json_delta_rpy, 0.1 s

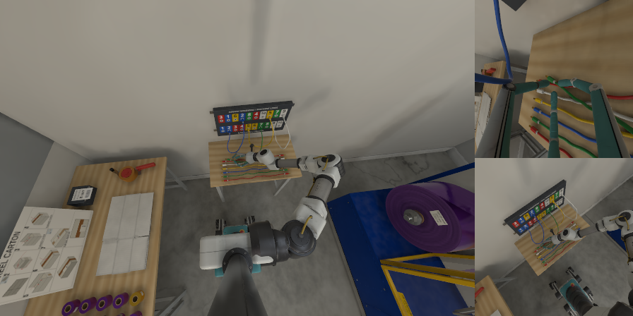R 580 -39 47, 33 65 -68, -31 -61 -73, 21, tips 0 -17 199, 15 8 199, -14 9 199. Base. Camera 44 -15 1136, 44 -3 -90, -9 -100 0

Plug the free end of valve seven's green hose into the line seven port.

{"arm": {"position": {"x": 1.0, "y": 1.9, "z": -9.0}}}
